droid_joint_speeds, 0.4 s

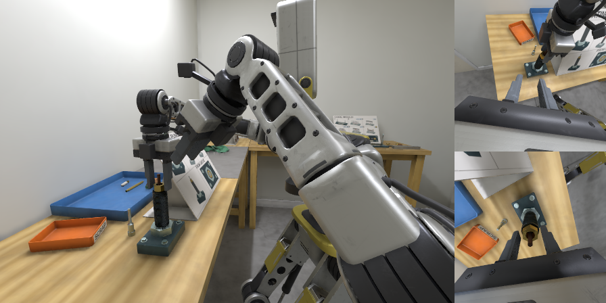R joints 103 -2 -84 66 -81 100 7, 456 66 166, 0 0 -100, -89 46 0, 42. L joints 72 65 -26 130 -81 92 23, 376 200 272, 52 -44 -73, -65 -76 0, 32. Torso joints 361. Base. Camera 343 614 364, -12 -97 -20, -99 12 0

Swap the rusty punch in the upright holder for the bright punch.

[0.06, 0.01, -0.10, 0.00, 0.09, -0.07, 2.18, 0.62, 0.00, 0.00, 0.00, 0.00, 0.00, 0.00, 0.00, 0.71, 0.000, 0.000, 0.000, 0.000]
